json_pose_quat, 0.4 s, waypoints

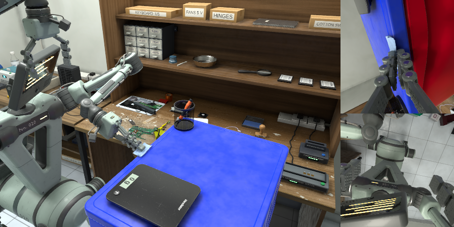R 332 -24 559, 0 0 -100, 0 -100 0, 116. L 578 67 287, 91 0 -42, -42 0 -91, 2. Camera 1027 -558 838, -41 78 -48, 89 46 0
{"right": {"position": [0.332, -0.024, 0.559], "rotation": [0.001, -1.000, 0.001, -0.001], "gripper": 0.116}, "left": {"position": [0.578, 0.067, 0.287], "rotation": [0.380, -0.596, 0.597, -0.379], "gripper": 0.002}}

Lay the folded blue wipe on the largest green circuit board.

{"right": {"position": [0.333, -0.024, 0.559]}, "left": {"position": [0.577, 0.068, 0.299], "rotation": [0.362, -0.596, 0.613, -0.371], "gripper": 0.000}}
